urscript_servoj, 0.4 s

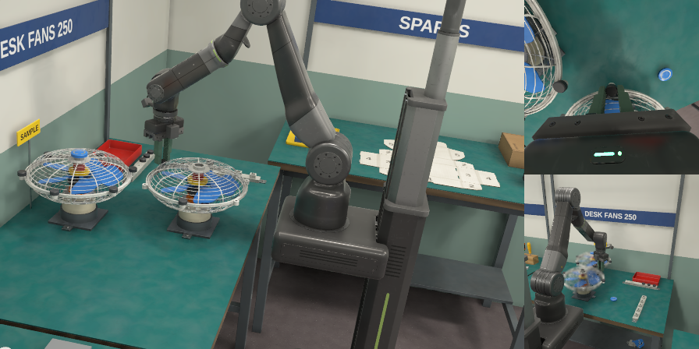R joints 1 37 91 0 51 30, 534 -74 157, 1 0 -100, -51 -86 0, 21. Torso joints 492. Base. Camera 60 1593 865, 10 -92 -39, -98 -16 12
servoj([0.0173, 0.6540, 1.5875, -0.0054, 0.8927, 0.5190])
rq_move(205)
set_torso([0.492])
set_base([0.000, 0.000, 0.0000])

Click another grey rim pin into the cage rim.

servoj([0.0178, 0.6779, 1.5957, -0.0037, 0.8638, 0.5184])
rq_move(254)
